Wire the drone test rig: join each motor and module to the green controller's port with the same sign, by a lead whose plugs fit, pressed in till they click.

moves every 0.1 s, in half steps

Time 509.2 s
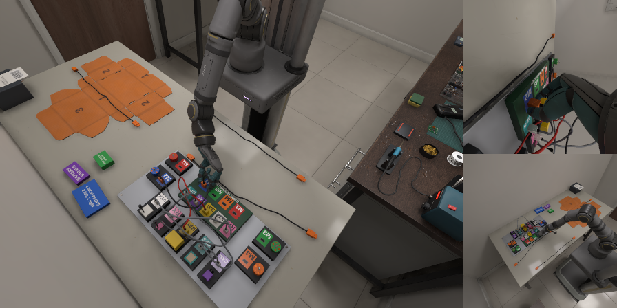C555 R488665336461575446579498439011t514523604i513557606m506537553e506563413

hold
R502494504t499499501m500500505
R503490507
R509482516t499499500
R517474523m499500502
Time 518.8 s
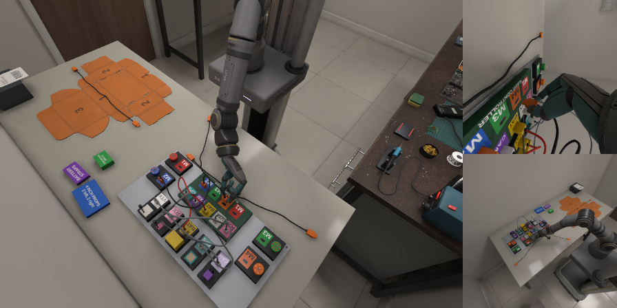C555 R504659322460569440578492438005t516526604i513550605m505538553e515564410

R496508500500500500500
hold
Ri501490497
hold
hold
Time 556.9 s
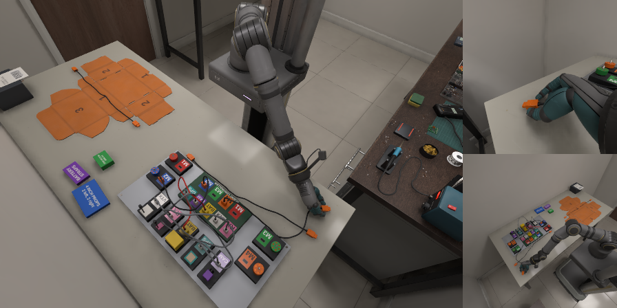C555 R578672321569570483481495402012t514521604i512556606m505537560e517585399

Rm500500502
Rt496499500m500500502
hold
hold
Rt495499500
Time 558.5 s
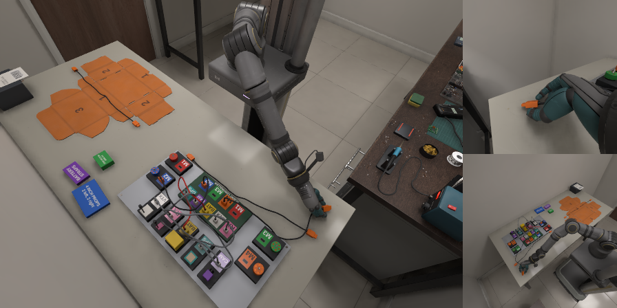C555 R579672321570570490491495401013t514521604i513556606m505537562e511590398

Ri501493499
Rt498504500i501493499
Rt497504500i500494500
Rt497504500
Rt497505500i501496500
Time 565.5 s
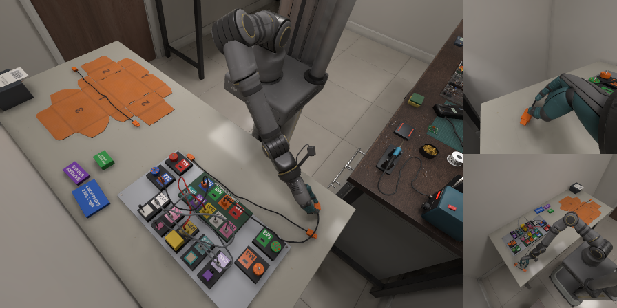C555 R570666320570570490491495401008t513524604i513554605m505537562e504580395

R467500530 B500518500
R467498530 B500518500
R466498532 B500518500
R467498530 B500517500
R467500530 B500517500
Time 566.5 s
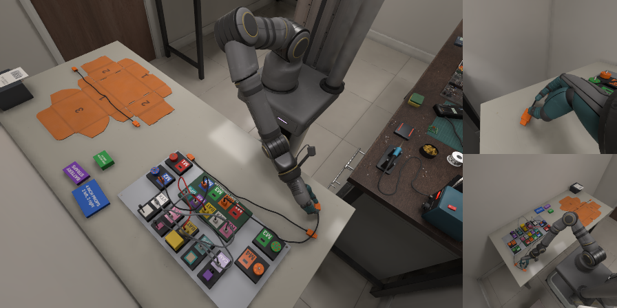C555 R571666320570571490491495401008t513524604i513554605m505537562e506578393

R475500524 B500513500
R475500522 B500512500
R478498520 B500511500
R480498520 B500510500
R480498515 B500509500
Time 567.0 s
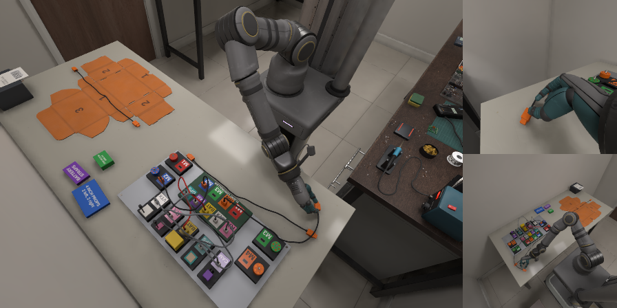C555 R570666321570571490491495401008t513524604i513554605m505537562e506578394

R484500513 B500508500
R486500513 B500507500
R490500511 B500506500
R491498508 B500504500
R493498505 B500503500
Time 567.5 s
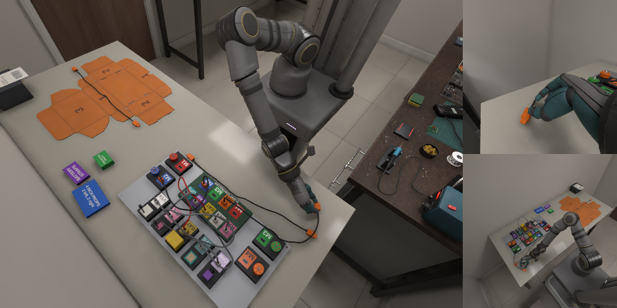C555 R570666321570571490491495401008t513524604i513554605m505537562e507578395

R495498504
hold
hold
hold
hold
R500492500497500503500t500497500i500502500
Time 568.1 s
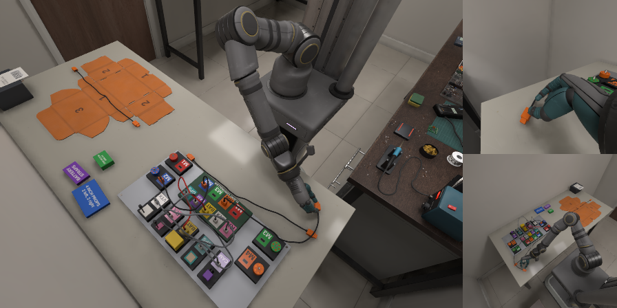C555 R570666321570570490491495401008t513524604i513554605m505537562e507578395

R500486500492500508500
R500476500480492515500t500498500
R501470497470484522500
R500470496464474522500
R501474493464468522500
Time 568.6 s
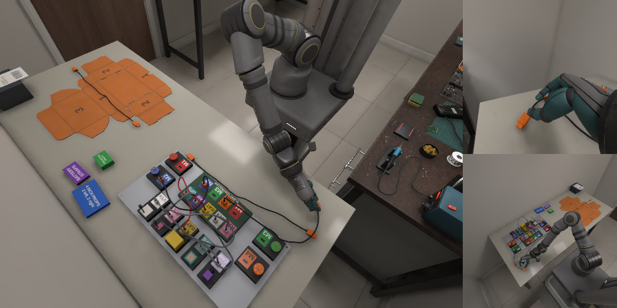C555 R570661320563576484500480402012t513522604i513556605m505537562e510573395

R499482494470466515500
R500486491477466512500
R499490492483468507500
R498492490487468506500
R498494490493464505500
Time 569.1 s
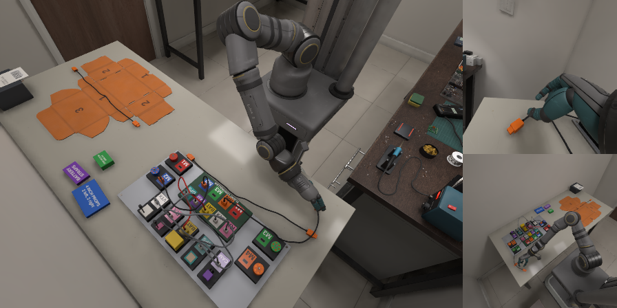C555 R570658319560579486525464410012t513522604i513556605m505537562e508576396

R498496490499462503500
R499498487507458501500
R499502487513456501500
R500504485520452500500
R500506485527450501500
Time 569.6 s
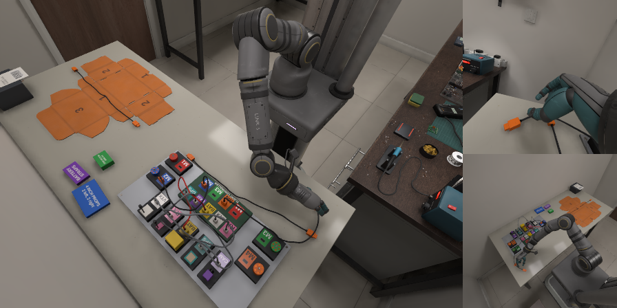C555 R570658316561579507551468420012t513522604i513556605m505537562e518574385

R500510485529450503500
R500512485533452505500
R501516487531456506500
R501518487529460507500
R502522490525468507500e552574454
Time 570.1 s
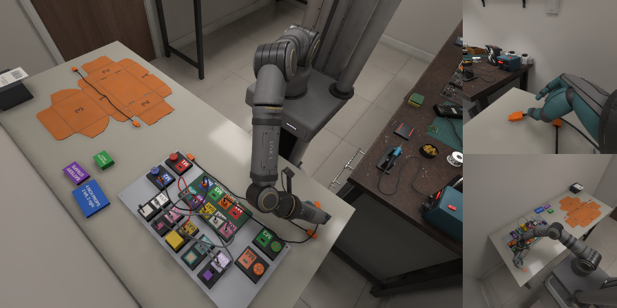C555 R570661314550575544577486437012t513522604i513556605m505537562e530586371

R501522493520474506500e551570461
R500520496515482504500e543558473
R501518497510488502500e531546482
R500512500
R498508501
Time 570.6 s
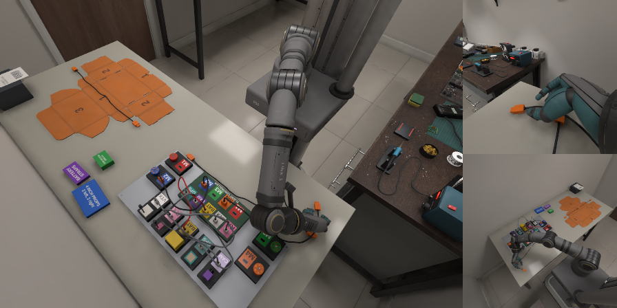C555 R570665313540571558585495447012t513522604i513556605m505537562e538597366

hold
hold
hold
R502498499496494502500
R506498499491490504500
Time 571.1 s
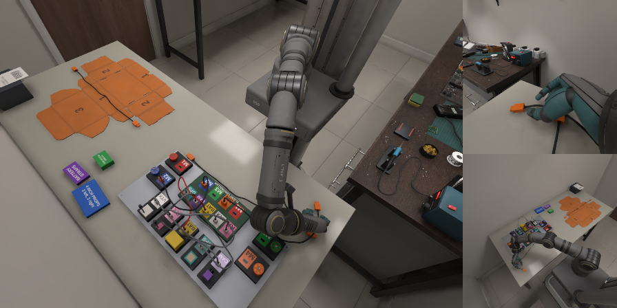C555 R570666313539571558586495449012t513522604i513556605m505537562e538598365

R512504508487484506500
R514510518485484506500
R516516528489488505500e517470499
R516520532
R514524531
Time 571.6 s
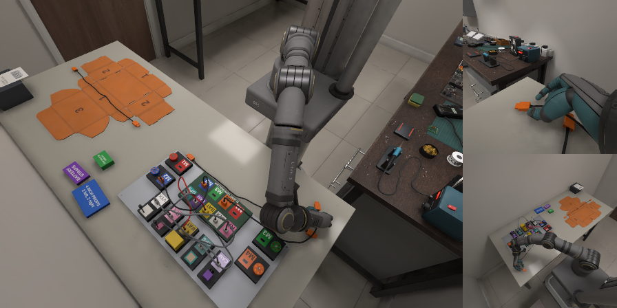C555 R573669317532577556590494456012t513522604i513556605m505537562e541594365

R509524526
R506522519
R503516512
R501512506
Rt498499500
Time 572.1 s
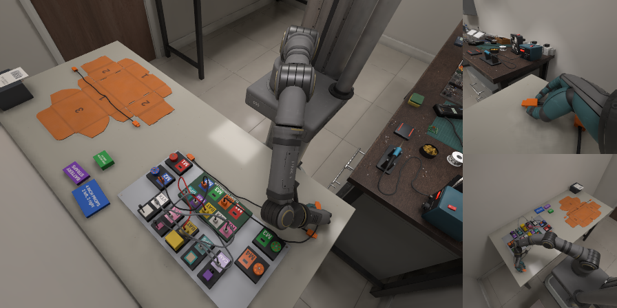C555 R574672320532577555590494457010t516524604i513556605m505537562e541592365

Rt497503500i500496500
hold
hold
Rt496503500i500495500
Rt496504500i500495500
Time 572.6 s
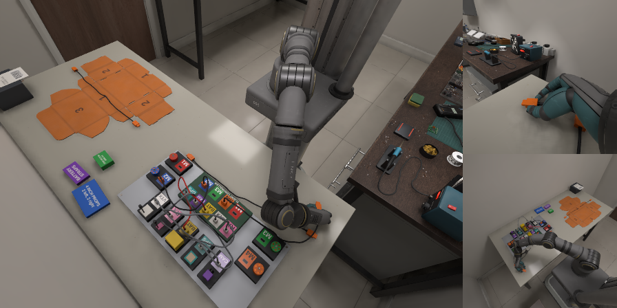C555 R575672320532577555590494457008t516525605i513554606m505537562e541593365

Ri500494500
Rt497504499i501494498
Rt498511496i502487495m500500498
Rt499519493i503480492m500500497
Rt499519493i503481492
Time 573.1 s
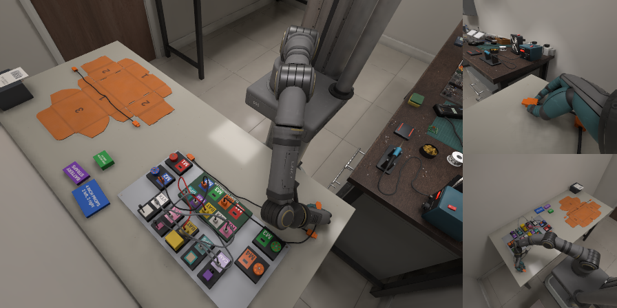C555 R575672320532577555590494457005t517527604i514551605m505537560e541593365

Rt498519493m500500497
hold
Ri501481492m500500497
hold
hold
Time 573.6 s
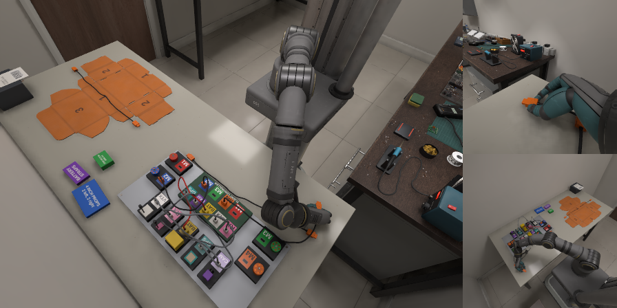C555 R575672320532577556590494457004t516527604i514551605m506537556e541593365

R498506501t499518493m500500498
R498498501
R498484501499500503500t499517494i503483493m500500498
R497454499494500502500
R498412496489502505500t499514496i502486495m500501498
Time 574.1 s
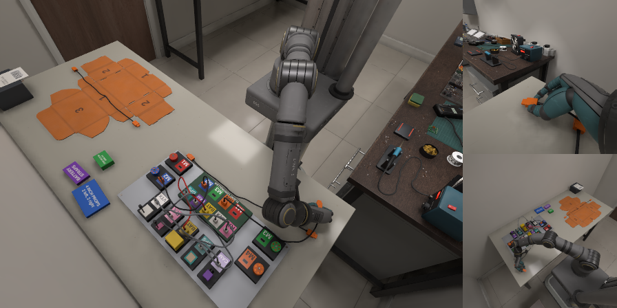C555 R575668320531578554590494457004t516527604i516551605m506537554e542590366

R497380493481506506500t499509498i499491497
R493358488472510510500t500508498i499492498
R484352483462512512500t501511497i500490497e502370571
R476352475454516514500t501513496i501488496e503376583
R468362470445520515500t501510497i501490497e503392588
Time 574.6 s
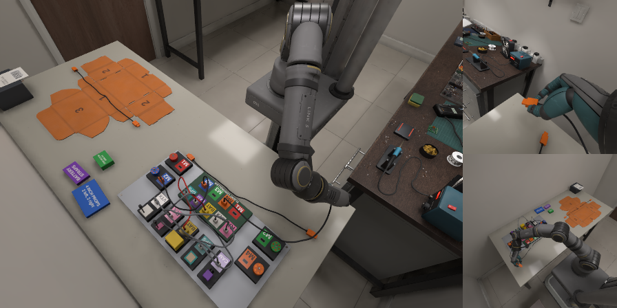C555 R572640316528591530587490451005t516527605i513552605m506538553e542565377

R461376465439522515500t500507498i501493498
R452394460437524516500
R446412456435524517500
R440430452435522517500
R435444450436522519500
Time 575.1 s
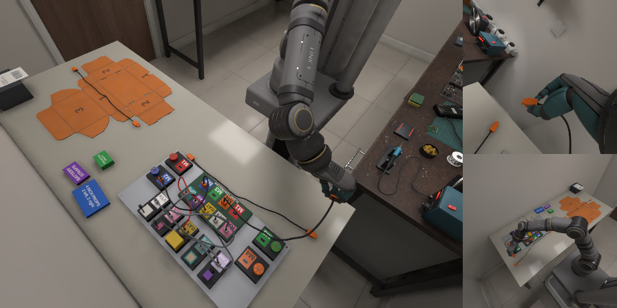C555 R561620305517597482580476445006t516526605i513552606m506538553e544549394

R430460450440522522500
R428474450445520524500
R427490453451518528500t500508497i501492497
R428504455458518529500
R429514457465516530500t500508498i501493498
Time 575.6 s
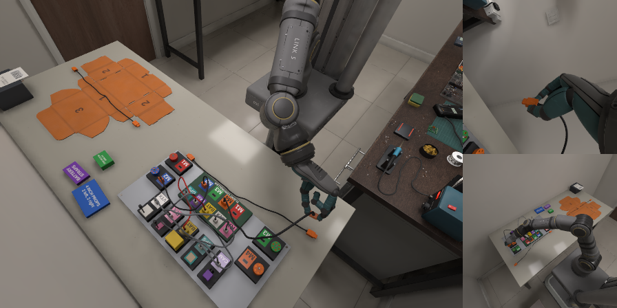C555 R546616293495585447577470444006t516526604i513551605m506538553e542547399

R428526459472516532500
R429536463478514534500t500510497i501492497
R430548465482512534500t500508498i501492498
R430564469488512533500t500510497i501490497
R432582473495510533500t501512496i502488496
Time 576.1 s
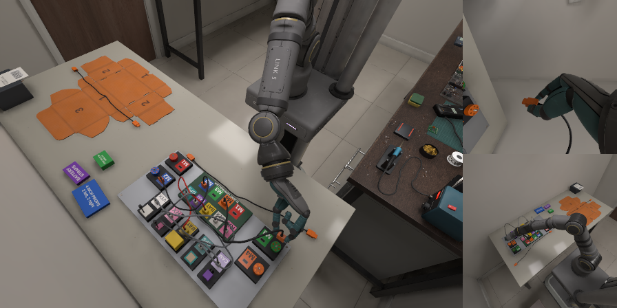C555 R530625285471572437578480441005t516527604i513552605m506538553e537552394

R434602478499508527500t501513495i502487495
R442622486502506519500t501515495i503485495
R450630491502504510500t500516494i503484494
R463626496502502506500
R476606500
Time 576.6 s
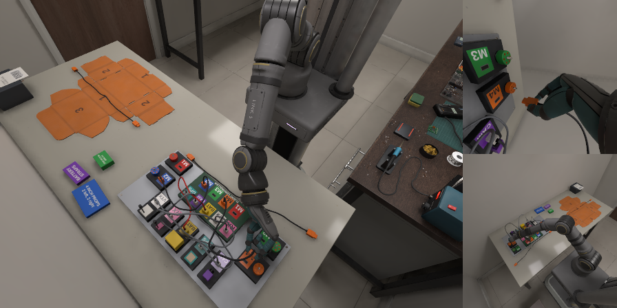C555 R519650283461570440577489438005t517527604i514551605m506538553e530565383

R487580499501500502500t499511497i501489497
R494552501t498506498i500493498
R497528499t499506498
R498512501
R498504501
